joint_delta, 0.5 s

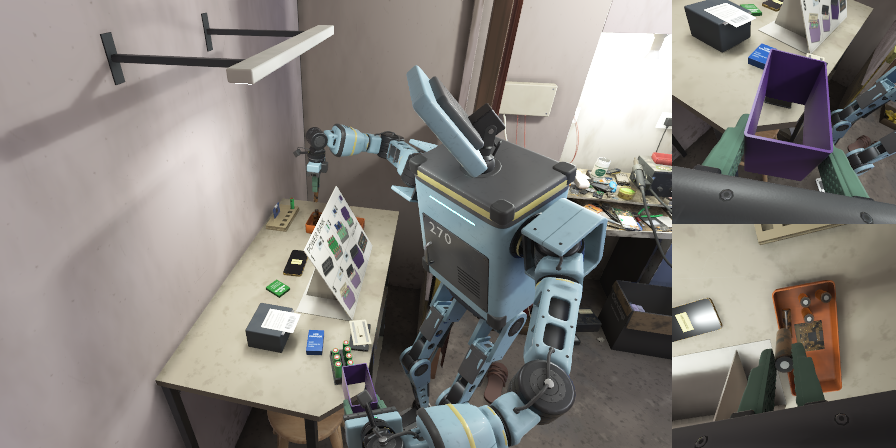R joints 126 117 -98 108 84 -100 32, 217 -640 220, 4 -2 -100, -65 -76 -2, 17. L joints 81 38 -73 55 -46 87 -100, 530 207 143, -27 -82 -50, -95 32 -1, 59. Torso joints 488. Base. Camera 833 641 973, -40 -73 -55, -87 49 -1

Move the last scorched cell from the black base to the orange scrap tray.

R487559427420460579397492 L500499500498500501499491 B500500500
